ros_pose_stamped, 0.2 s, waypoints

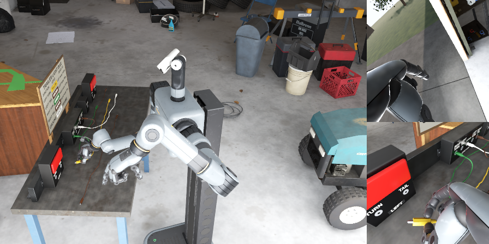R 529 -202 986, 52 30 -80, 11 -95 -28, 0, tips 16 34 108, 25 55 109, 6 45 63, -14 43 57. L 401 455 1426, 0 0 -100, -100 0 0, 71, tips 17 13 122, 29 -105 124, 6 -44 75, -13 -40 67. Base. Camera 515 1303 2251, -29 -77 -57, -94 34 3
right_pose: {position: {x: 0.5290, y: -0.2022, z: 0.9858}, orientation: {x: -0.949, y: -0.013, z: -0.277, w: 0.153}}
right_gripper: {position: 0.0000}
right_thumb: {thumb_x: 0.0156, thumb_y: 0.0338, thumb_z: 0.1076}
right_index: {index_x: 0.0247, index_y: 0.0555, index_z: 0.1090}
right_middle: {middle_x: 0.0056, middle_y: 0.0451, middle_z: 0.0633}
right_ring: {ring_x: -0.0136, ring_y: 0.0430, ring_z: 0.0566}
left_pose: {position: {x: 0.4012, y: 0.4545, z: 1.4260}, orientation: {x: 0.707, y: -0.707, z: 0.000, w: 0.000}}
left_gripper: {position: 0.0710}
left_thumb: {thumb_x: 0.0168, thumb_y: 0.0130, thumb_z: 0.1218}
left_index: {index_x: 0.0290, index_y: -0.1049, index_z: 0.1235}
left_middle: {middle_x: 0.0056, middle_y: -0.0441, middle_z: 0.0754}
left_ring: {ring_x: -0.0131, ring_y: -0.0398, ring_z: 0.0671}
base: {forward: 0.0000, left: 0.0000, turn_left: 0.000}

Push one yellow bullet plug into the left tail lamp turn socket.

right_pose: {position: {x: 0.5381, y: -0.1909, z: 0.9837}, orientation: {x: -0.944, y: 0.061, z: -0.289, w: 0.147}}
right_thumb: {thumb_x: 0.0183, thumb_y: 0.0395, thumb_z: 0.1050}
right_index: {index_x: 0.0247, index_y: 0.0503, index_z: 0.1064}
right_middle: {middle_x: 0.0056, middle_y: 0.0450, middle_z: 0.0628}
right_ring: {ring_x: -0.0134, ring_y: 0.0427, ring_z: 0.0567}
left_pose: {position: {x: 0.4012, y: 0.4547, z: 1.4259}, orientation: {x: 0.707, y: -0.707, z: 0.000, w: 0.000}}
left_thumb: {thumb_x: 0.0168, thumb_y: 0.0127, thumb_z: 0.1219}
left_index: {index_x: 0.0291, index_y: -0.1050, index_z: 0.1235}
left_middle: {middle_x: 0.0056, middle_y: -0.0441, middle_z: 0.0753}
left_ring: {ring_x: -0.0130, ring_y: -0.0398, ring_z: 0.0670}
